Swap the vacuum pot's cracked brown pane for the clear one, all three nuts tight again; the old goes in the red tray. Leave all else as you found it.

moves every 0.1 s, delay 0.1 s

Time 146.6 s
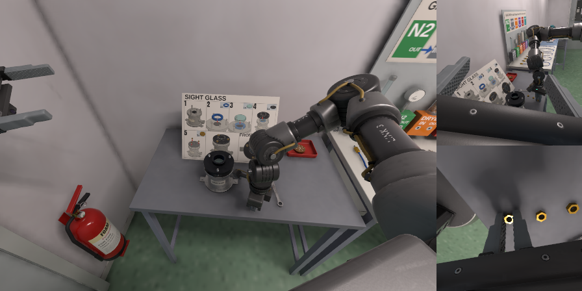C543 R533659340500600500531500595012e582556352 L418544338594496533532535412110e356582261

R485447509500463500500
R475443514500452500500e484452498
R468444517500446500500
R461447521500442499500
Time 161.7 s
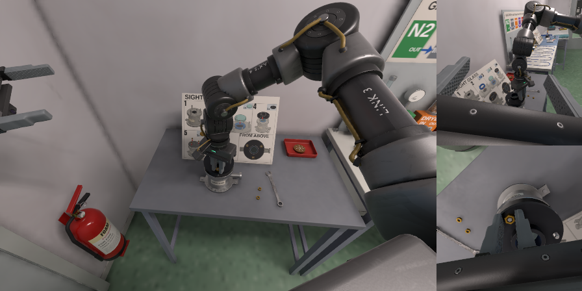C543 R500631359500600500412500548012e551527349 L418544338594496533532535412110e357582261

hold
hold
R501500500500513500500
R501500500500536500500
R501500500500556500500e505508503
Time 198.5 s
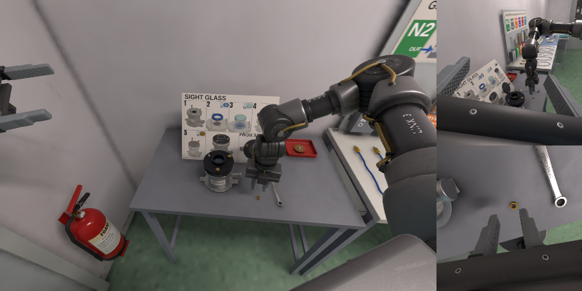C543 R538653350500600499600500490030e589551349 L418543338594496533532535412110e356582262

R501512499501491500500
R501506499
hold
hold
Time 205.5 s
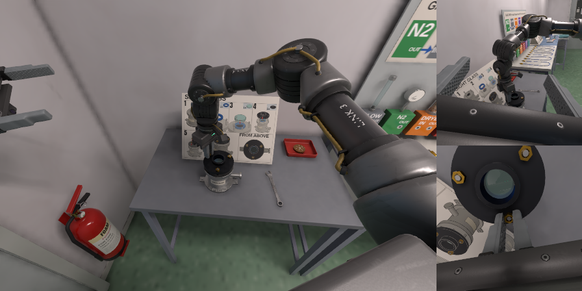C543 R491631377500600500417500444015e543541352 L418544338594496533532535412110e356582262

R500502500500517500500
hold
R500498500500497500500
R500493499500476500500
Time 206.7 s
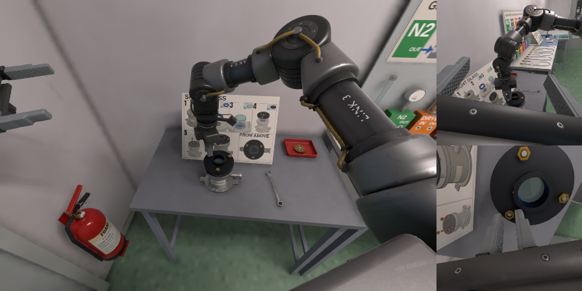C543 R491628377500600500562500421018e541532350 L418544338594496533532535412110e357582261

R501500500500436500500e500500500
R499499500500436500500e500501500
R498500501500436500500e501504501
R499500501500435500500
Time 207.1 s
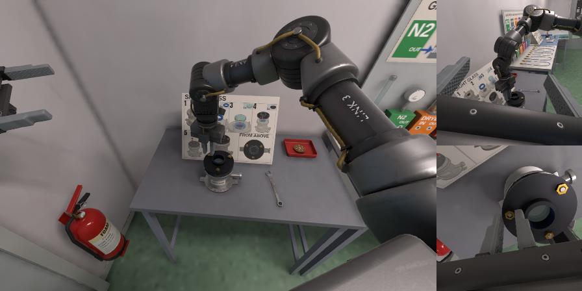C543 R491628377500600500600500497018e541532350 L418544338594496533532535412110e357582261

R500501500500435500500e501500500
R500500499500436500500
R500500499500435500500e501500500
R500499500500436500500e502502501
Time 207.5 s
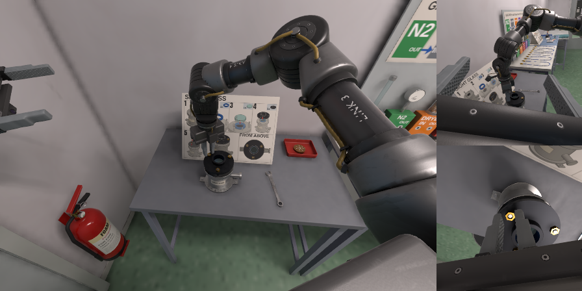C543 R491628377500600500574500567018e540531349 L418544338594496533532535412110e356582261

R500500500500436500500
R500500501500436500500e501498499
R501500500500435500500e501501500
R500500500500436501500e502502501
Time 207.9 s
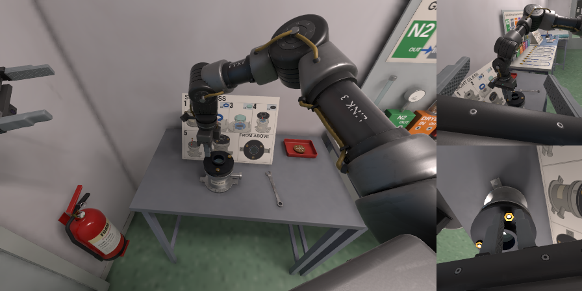C543 R491628377500600500497500600018e540532349 L418544338594496533532535412110e357582261

R500500500500436500500e501500500
R500500500500436500500
R500501499500440500500
R501505499500460500500
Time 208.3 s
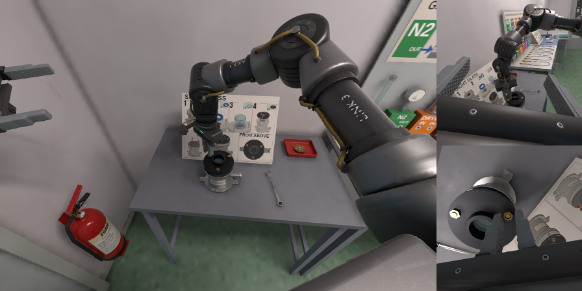C543 R491628377500600500417500556018e539530349 L418544338594496533532535412110e356582261

R502510499500482500500
R502509499
hold
hold
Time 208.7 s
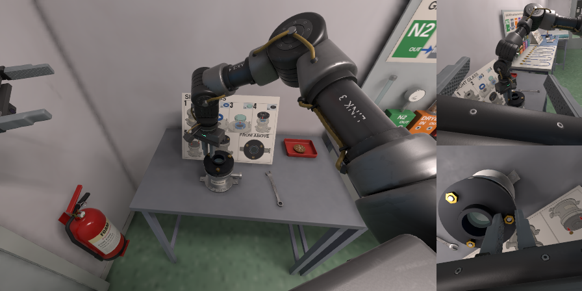C543 R491631377500600500413500550018e539531349 L418544338594496533532535412110e356582261

hold
R500500500500500500491
hold
hold
hold
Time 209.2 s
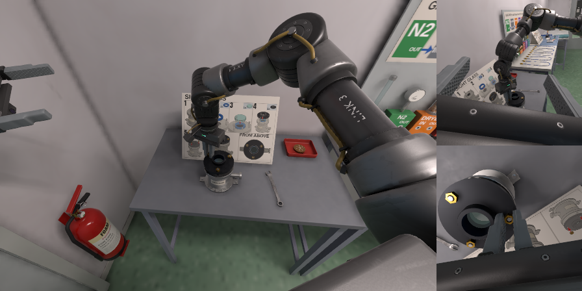C543 R491631377500600500413500550012e539531349 L418544338594496533532535412110e356582262

R500500500500504500500
R500500500500524500500
R500500500500547500500
R500500500500561500500
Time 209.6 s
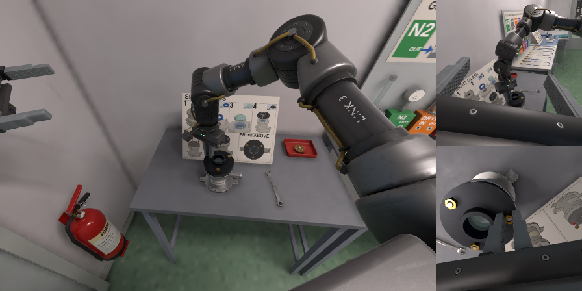C543 R491631377500600500432500574012e540533350 L418544338594496533532535412110e357582261

R500500500500564500500
R500500500500564500500
R500500500500564500500
R500500500500564500500
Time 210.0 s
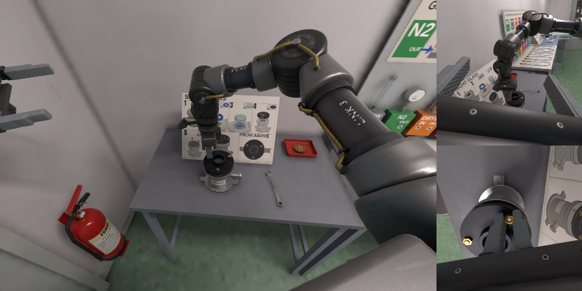C543 R491631377500600500512500599012e542539351 L418544338594496533532535412110e357582261

R500500500500564500500e505511503
R500500500500564500500e501504501
R500500500501564500500e501499500
R500500500501565500500
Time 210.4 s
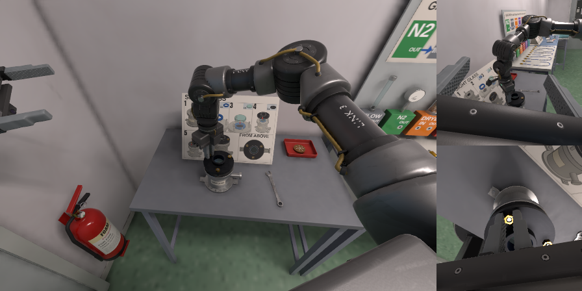C543 R491631377500600500584500555012e543542352 L418544338594496533532535412110e356582262

R500500500500565500500e500500500
R500500500500564500500e500500500
R500500500500565500500e498496499
R500500500500564500500e500500500
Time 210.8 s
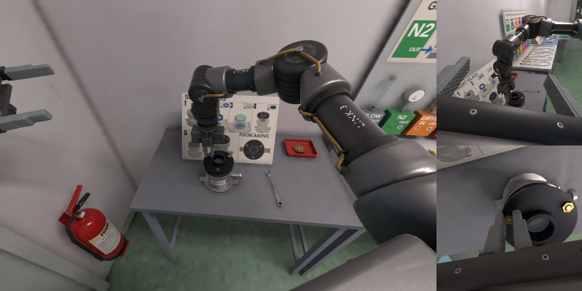C543 R491632377500600500595500470012e544542352 L418544338594496533532535412110e356582261

R500500500500564500500e500500500
R500500500500563500500e500500500
R500500500500563500500e500501500
R500500500500565500500e501500500
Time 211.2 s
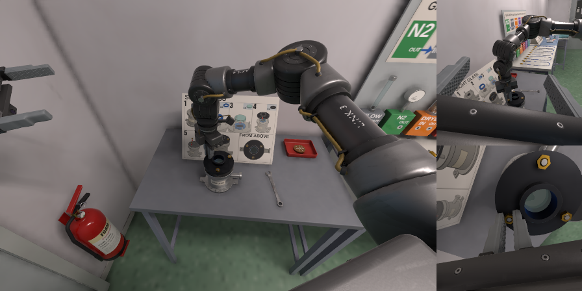C543 R491632377500600500540500408012e543542352 L418544338594496533532535412110e356582261

R500500500500565500500e500500500
R500500500500564500500e501500500
R500500500500565500500e501500500
R500500500500565501500e501499500
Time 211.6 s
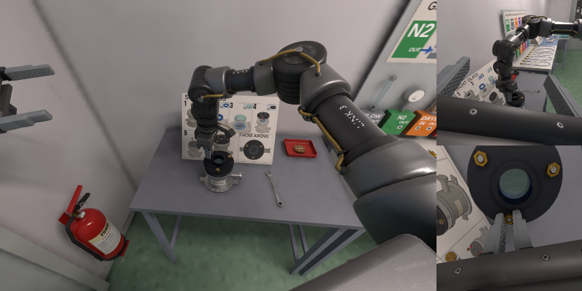C543 R491632377500600500454500411012e543542352 L418544338594496533532535412110e356582261

R500500500500560501510e500498500
R500500500500540500506
hold
R500500500500504500500
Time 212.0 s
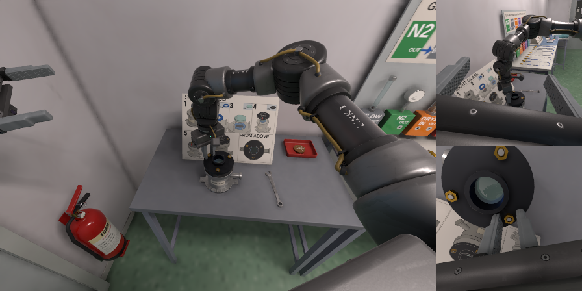C543 R491632377500600500413500450018e543542352 L418545338594496533532535412110e357583261

R500499500500496501500
R500493500500476500500e499487497
R500488500500453500500e497479495
R500489500500439500500e495477494
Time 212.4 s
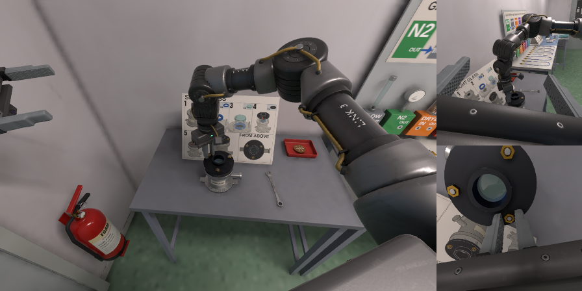C543 R491629377500600500432500427018e542538351 L418544338594496533532535412110e356582261

R500495499500436500500
R500499500500436500500
R500500500500435500500e495492497
R500500500500436500500
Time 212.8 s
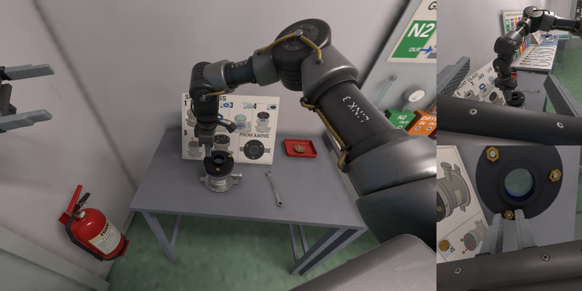C543 R491628377500600500512500401018e541532350 L418544338594496533532535412110e356582261

R500500499500436500500e499500500
R500500500500436500500e501502501
R500500501500436500500e501503501
R501500501500436500500e499500500
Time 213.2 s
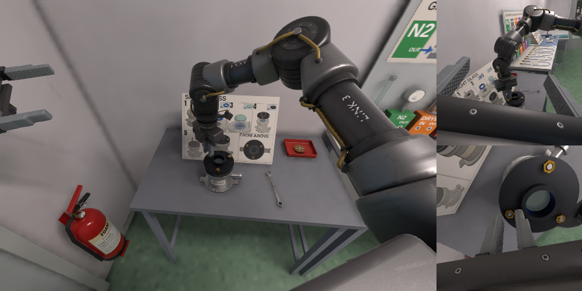C543 R491628377500600500584500445018e541532350 L418544338594496533532535412110e357582261

R500500500500435500500e499501500
R499499500500435500500
R499500500500435500500e500501500
R500500500501435500500e501502501
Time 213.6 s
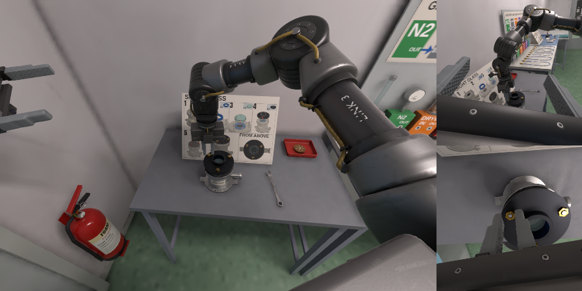C543 R491628377500600500592500540018e540532349 L418544338594496533532535412110e357582262

R500500500500436501500
R501500500500436500500e500498499
R500499500500436500500e500500500
R500500500500436500500e501500500
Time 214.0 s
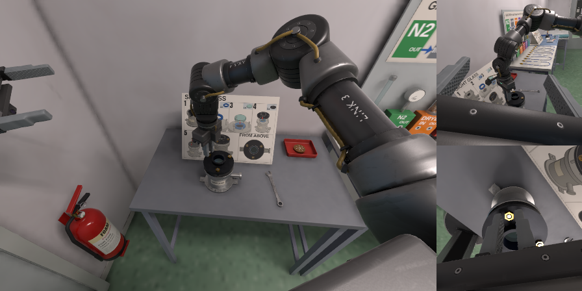C543 R491628377500600500539500592018e540532349 L418544338594496533532535412110e356582261

R500500500500436500500e501500500
R500500500500436500500e501503501
R500500500500435500500
R500500500500435500500e500499500
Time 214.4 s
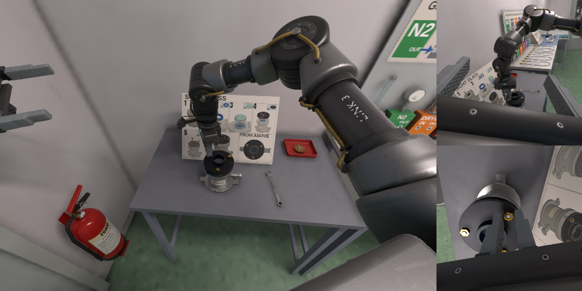C543 R491628377500600500445500583018e540532349 L418544338594496533532535412110e356582261

R501501499500440500500
R501506499500461500500
R502511499500482500500
R501510499
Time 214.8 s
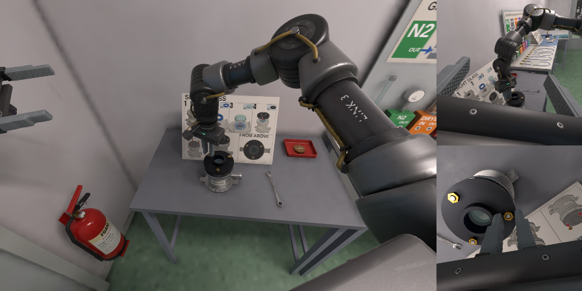C543 R491631377500600500413500550018e540532349 L418544338594496533532535412110e357583261

hold
hold
hold
R500500500500500500491
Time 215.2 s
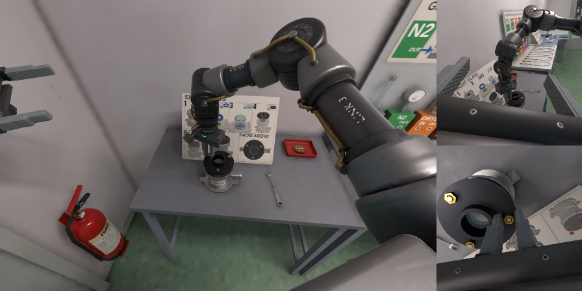C543 R491632377500600500413500550018e540533350 L418544338594496533532535412110e356583261

hold
hold
R500500500
R500500500500504500500
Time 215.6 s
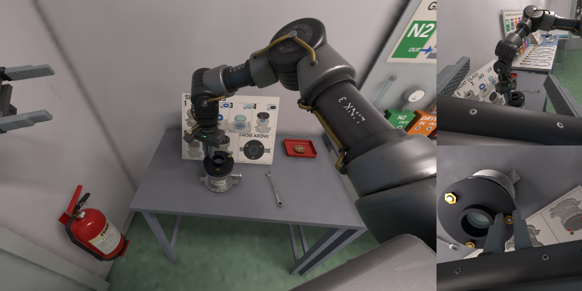C543 R491632377500600500413500550012e540533350 L418544338594496533532535412110e356583261

R500500500500524500500
R500500500500546500500
R500500500500559500500
R500500500500561500500
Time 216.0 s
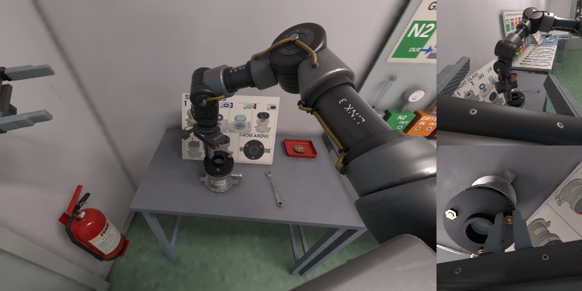C543 R491632377500600500457500590012e541536351 L418544338594496533532535412110e356583261

R500500500500562500500
R500500500500562500500
R500500500500562500500
R500500500500562500500e503505501
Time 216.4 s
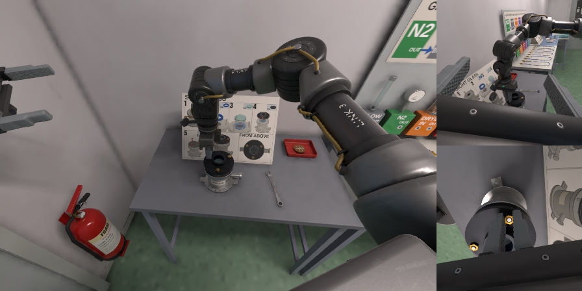C543 R491632377500600500539500592012e543542352 L418544338594496533532535412110e356582261

R500500500500562500500e501500500
R500500500500561500500e501499500
R500500500500562500500e500500500
R500500500500562500500e501500500
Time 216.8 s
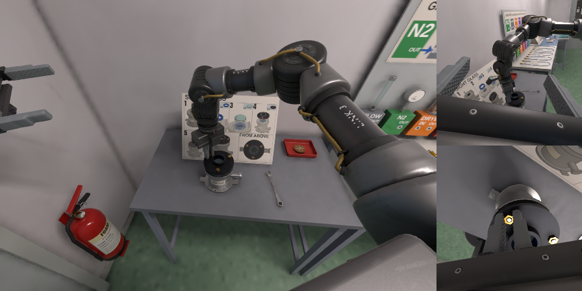C543 R491632377500600500591500542012e543542352 L418544338594496533532535412110e356582261

R500500500500562500500e500500500
R500500500500562500500e499500500
R500500500500562500500e499500500
R500500500500562500500e499500500
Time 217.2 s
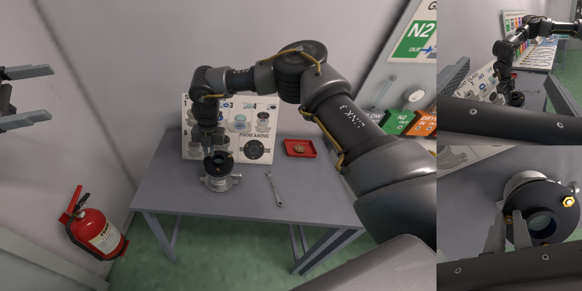C543 R491632377500600500587500451012e544542352 L418544338594496533532535412110e356582261

R500500500500563500500e499500500
R500500500500562500500e499500500
R500500500500563500500e499501500
R500500500500562500500e500500500
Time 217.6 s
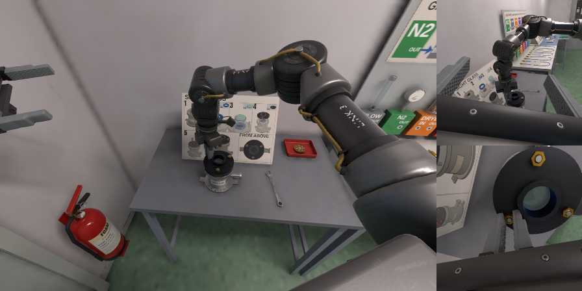C543 R491632377500600500531500405012e544542352 L418544338594496533532535412110e356582261

R500500500500562500500e500501500
R500500500500562500500e499500500
R500500500500562500500e500501500
R500500500500562500500e501500500
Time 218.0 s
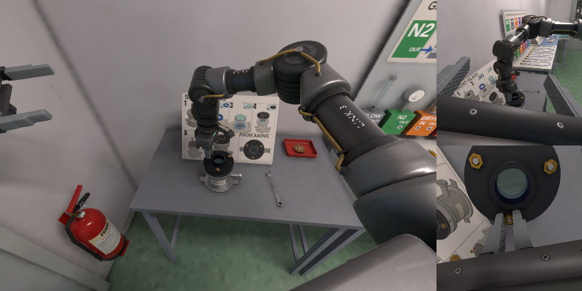C543 R491632377500600500450500413012e543542352 L418544338594496533532535412110e356582261

R500500500500562500500
R500500500500558500510e501506501
R500500500500539500506
R500500500500517500500
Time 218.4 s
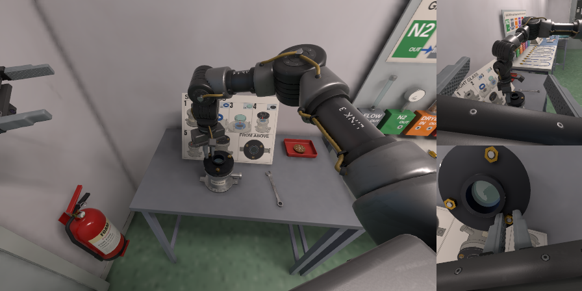C543 R491632377500600500405500469022e544544353 L418544338594496533532535412110e356582261

hold
R500499500500497501500
R500493500500482501500
R500487500500466500500
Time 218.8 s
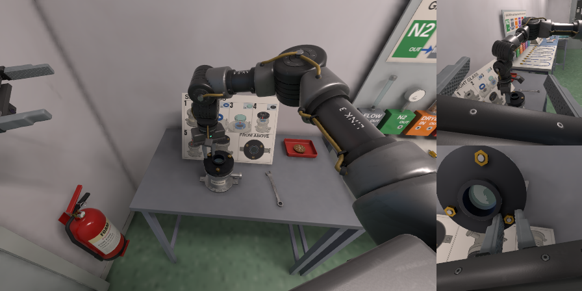C543 R491631377500600500406500465018e544543352 L418544338594496533532535412110e357582261

R500489500500450500500
R500495500500440500500e495483496
R500499500500436500500
R500500500500434500500
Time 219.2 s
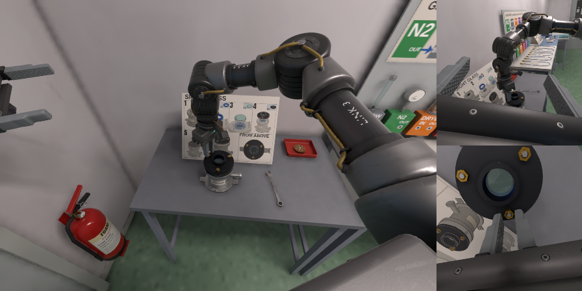C543 R491628377500600500455500410018e543537351 L418544338594496533532535412110e357582261

R500500500500433500500
R500499500501434500500
R500499499501434500500
R500500499500435500500e499494498
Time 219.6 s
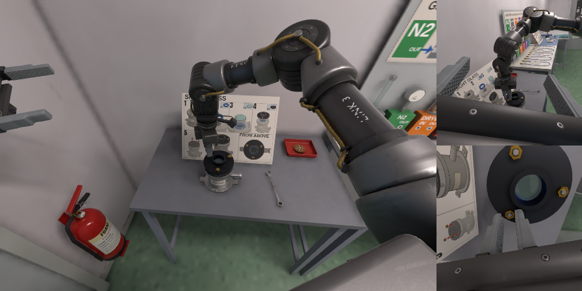C543 R491628377500600500543500409018e541532350 L418544338594496533532535412110e356582261

R500500500500434500500e500499500
R501500500500435500500e501502501
R501500501500435500500
R501500500500434500500e498498499
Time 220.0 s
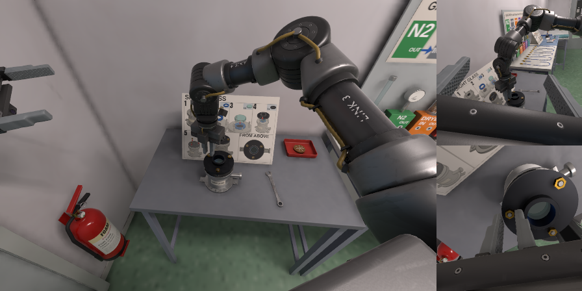C543 R491628377500600500597500476018e541532349 L418544338594496533532535412110e356582261

R500499500500433500500e501500500
R500500500500434500500e502503501
R500500500500434500500e501500500
R500500500500436500500e501500500
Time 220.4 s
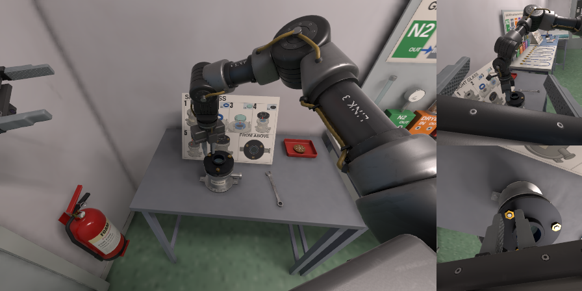C543 R491628377500600500573500569018e541532349 L418544338594496533532535412110e356582261

R500500500500441500500e501500500
R500501500500451500500e501503501
R500507500500471500500
R500512500500488500500
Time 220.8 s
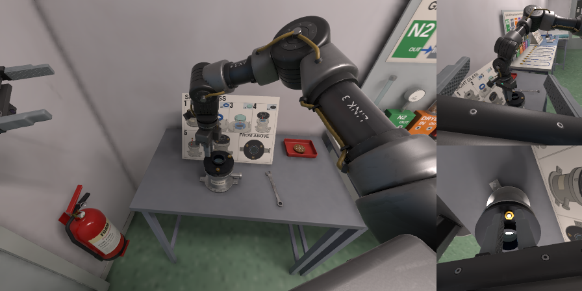C543 R491630377500600500525500597018e541533350 L418544338594496533532535412110e357582262

R501511499
R501505500
hold
hold
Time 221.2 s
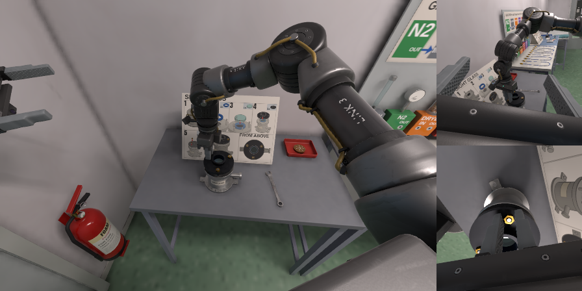C543 R491632377500600500524500597018e541535350 L418544338594496533532535412110e357582262

R500500500500500500482
hold
hold
hold
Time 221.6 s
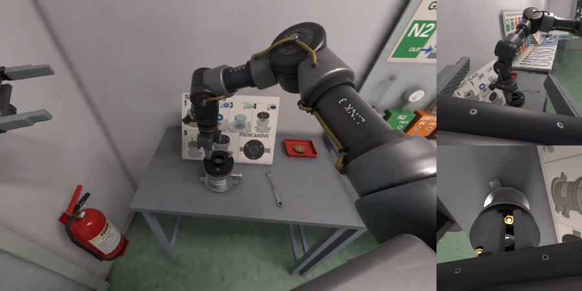C543 R491632377500600500524500597012e540535350 L418544338594496533532535412110e356582261

hold
hold
R500500500500514500500
R500500500500537500500
R500500500500556500500
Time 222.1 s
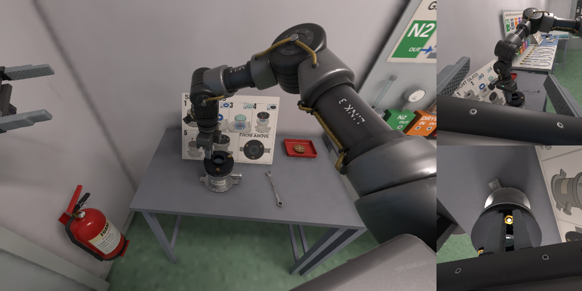C543 R491632377500600500544500590012e541536351 L418544338594496533532535412110e357582261

R500500500500563500500
R500500500500565500500
R500500500500566500500
R500500500500566500500e502505501
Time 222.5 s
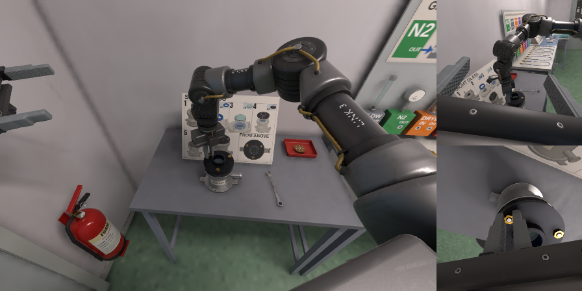C543 R491632377500600500597500525012e543542352 L418544338594496533532535412110e356582261

R500500500500566500500e501500500
R500500500500566500500e500499500
R500500500500566500500e501499500
R500500500500566500500e501500500
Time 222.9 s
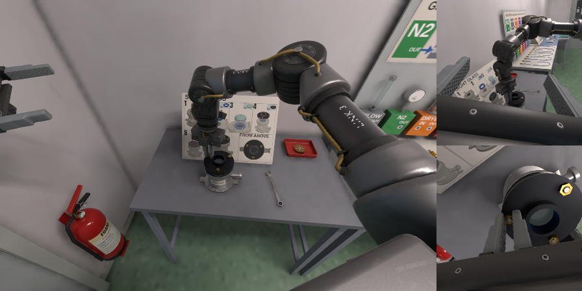C543 R491632377500600500573500432012e543542352 L418544338594496533532535412110e356582261

R500500500500565500500e500500500
R500501500500566500500e501501500
R500501500500566500500e501500500
R500501500500561500500e501500500
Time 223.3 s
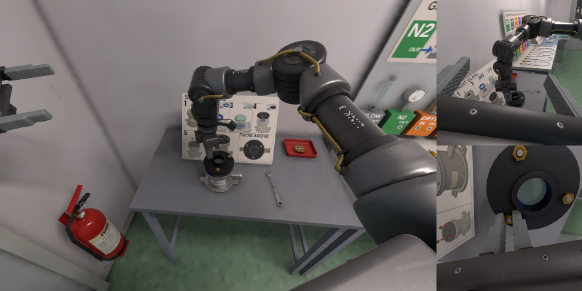C543 R491632377500600500505500400012e543542352 L418544338594496533532535412110e356582262

R500501500500551500500e501499500
R500501500500543500500
R500501500500540500500e501500500
R500501500500540500500
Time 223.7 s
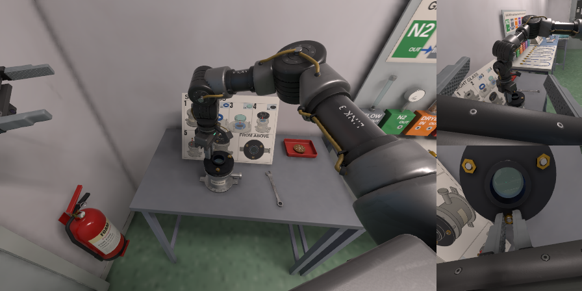C543 R491632377500600500446500416012e543542352 L418544338594496533532535412110e356582261

R500501500500540500500e501501500
R500501500500531500500
R500501500500517500500
hold
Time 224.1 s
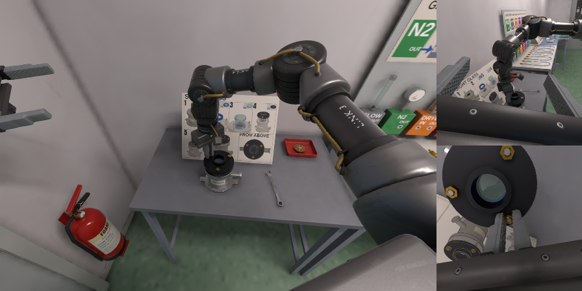C543 R491632377500600500417500444012e543542352 L418544338594496533532535412110e357582262

hold
hold
R500500500
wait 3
R500500500500500500510
R500500500500500500506
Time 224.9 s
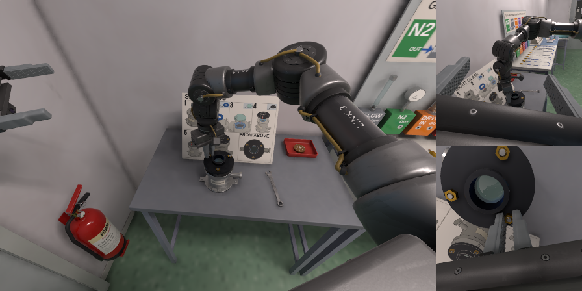C543 R491632377500600500416500445012e543542352 L418544338594496533532535412110e356582262

hold
hold
R500496500
R500486500e500485497
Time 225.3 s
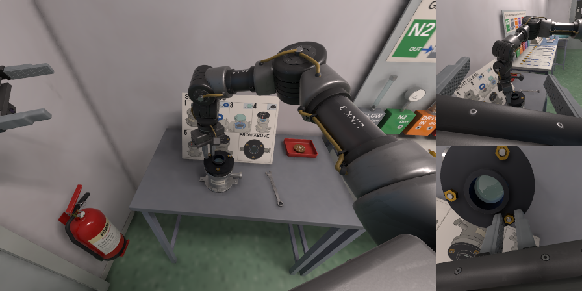C543 R491632377500600500416500446018e543542352 L418544338594496533532535412110e356582262

R502476500500498500500e503474495
R507469499500492500500
R519474497500481500508
R538487496500465500500
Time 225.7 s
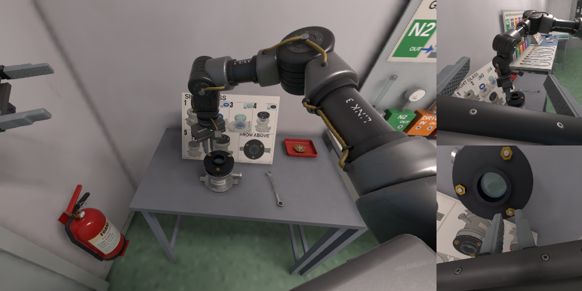C543 R493622377500600500420500440018e547533351 L418544338594496533532535412110e357582262

R554502495500451500514
R559511494500443500500e553490498
R555514494500440500506
R551516493499438500500e545503497
